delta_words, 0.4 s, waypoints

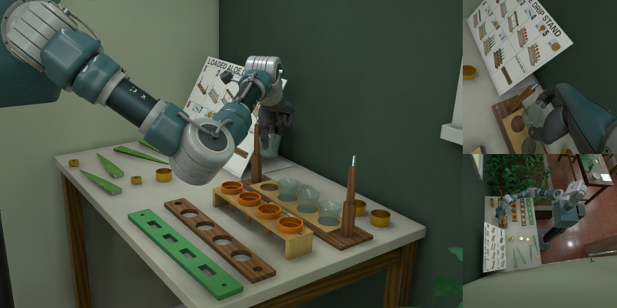R 104 447 1300, -1 100 -1, 43 1 90, 46, tips 15 15 124, 24 76 126, 6 75 125, -11 43 56, -22 42 50. Base. Camera 595, 0 35 94, 100 -1 0

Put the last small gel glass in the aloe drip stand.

R right 5 down 71 cw 1 close 15t501512498i499494499m500494499r500500500l500500500 B500500500
